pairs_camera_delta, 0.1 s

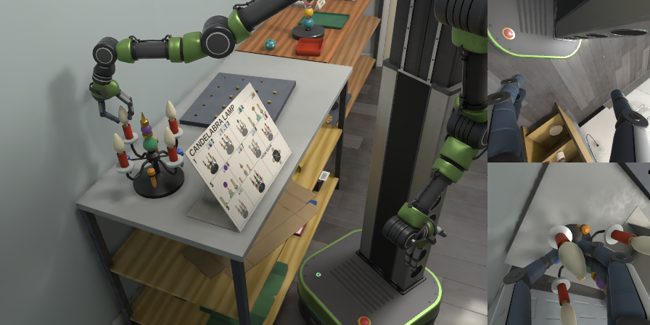R -408 -154 1519, 33 70 63, 92 -39 -4, 26, tips 0 -22 145, 12 21 147, -12 21 146. L 580 276 1426, 40 57 72, 75 -66 10, 126, tips 0 75 145, 12 -74 147, -12 -74 147. Base. Camera 1810, -7 -78 -62

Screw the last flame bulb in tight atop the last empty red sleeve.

R: position x=+0 y=+0 z=-1 rotation rx=-0.3 ry=-3.1 rz=-2.6 grip=-14 thumb thumb_x=+0 thumb_y=+1 thumb_z=-1 index index_x=+0 index_y=-1 index_z=-1 middle middle_x=+0 middle_y=-1 middle_z=-1 | L: position x=+0 y=+0 z=+0 | base forward=+0 left=+0 turn_left=+0.0
